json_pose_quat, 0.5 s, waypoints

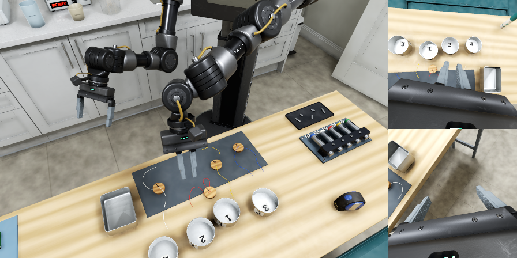R 647 -354 913, 59 0 -81, 0 -100 0, 110. L 779 54 983, 45 28 -85, 53 -85 0, 18. Camera 1094 185 1555, -61 -22 -76, -34 94 0
{"right": {"position": [0.647, -0.354, 0.913], "rotation": [0.000, 0.951, 0.000, 0.308], "gripper": 0.110}, "left": {"position": [0.779, 0.054, 0.983], "rotation": [0.076, -0.925, -0.264, -0.264], "gripper": 0.018}}

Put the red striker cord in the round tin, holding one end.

{"right": {"position": [0.647, -0.354, 0.822]}, "left": {"position": [0.779, 0.054, 0.892]}}
